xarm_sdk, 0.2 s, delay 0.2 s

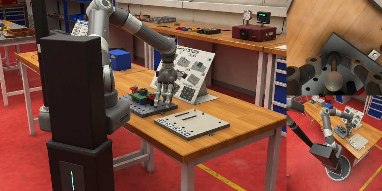R 562 -99 46, 1 0 -100, -100 -3 -1, 22, tips 0 -24 176, 30 95 177, 0 21 178, -30 105 172. Base. Camera -1105 -778 674, 85 42 -32, 44 -90 -3
arm.set_servo_cartesian([562.2, -99.4, 46.3, -179.6, -0.1, -88.2])
arm.set_gripper_position(122)
arm.move_thumb(0.0, -24.2, 175.8)
arm.move_index(30.3, 94.7, 176.6)
arm.move_middle(0.0, 21.0, 177.9)
arm.move_ring(-30.3, 104.9, 172.3)
base.move(0.0, 0.0, 0.0)

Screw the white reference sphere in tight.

arm.set_servo_cartesian([562.0, -102.6, 50.6, -179.9, -0.4, -55.9])
arm.set_gripper_position(162)
arm.move_thumb(0.0, -28.6, 176.1)
arm.move_index(30.3, 94.5, 176.7)
arm.move_middle(0.0, 24.9, 178.2)
arm.move_ring(-30.3, 106.4, 171.8)
base.move(-0.1, 0.0, 0.0)
